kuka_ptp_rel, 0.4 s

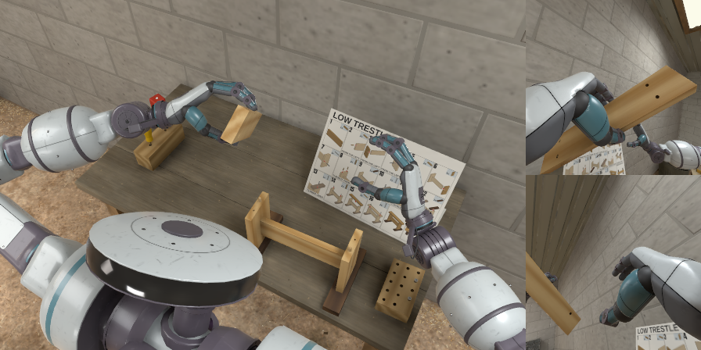R joints 98 67 -82 117 65 39 55, 663 -111 385, 12 99 3, 56 -10 83, 90, tips 22 3 153, 30 113 155, 6 113 155. L joints 146 90 -99 139 141 -8 5, 525 155 517, 15 -91 -38, -75 14 -64, 65, tips 22 -14 153, 30 -99 154, 6 -100 155. Torso joints 408. Base. Camera -73 -300 1222, 53 36 -77, 51 -86 -4

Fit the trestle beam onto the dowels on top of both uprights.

R: PTP_REL {A1 1.04, A2 -0.14, A3 -0.18, A4 -0.89, A5 -1.04, A6 -0.73, A7 3.47}
R: GRIP(89.6)
L: PTP_REL {A1 -1.95, A2 -1.60, A3 0.41, A4 -0.39, A5 7.62, A6 2.09, A7 -7.72}
L: GRIP(50.0)
